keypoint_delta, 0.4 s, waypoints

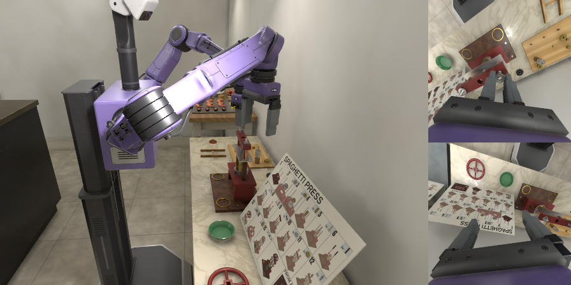R 126 261 699, 0 100 0, -51 0 86, 94. L 114 374 1030, 0 100 1, 57 0 82, 20. Base. Camera 673, 1 41 91, 100 -1 0

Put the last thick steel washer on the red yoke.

L500511500489499485511499516
